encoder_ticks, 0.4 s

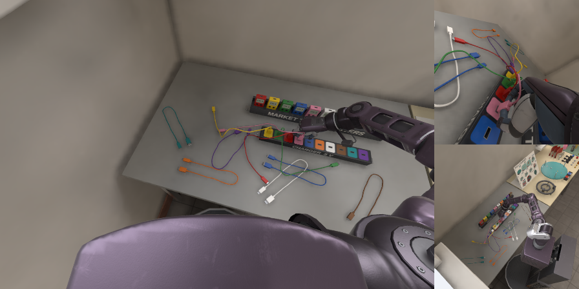R joints 59 66 -93 73 135 -47 -96, 446 -326 843, 5 3 -100, 29 96 4, 6, tips 15 25 91, 15 50 92, 5 38 53, -8 36 47, -18 35 43. Torso joints 731. Base. Head 0 63. Camera 113 -4 1432, 45 0 -89, 0 -100 0
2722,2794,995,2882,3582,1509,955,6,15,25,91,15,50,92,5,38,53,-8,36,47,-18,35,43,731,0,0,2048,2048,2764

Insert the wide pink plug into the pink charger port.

2712,2792,996,2883,3585,1526,958,0,19,53,72,22,25,71,5,38,53,-8,36,47,-18,35,43,731,0,0,2048,2049,2764
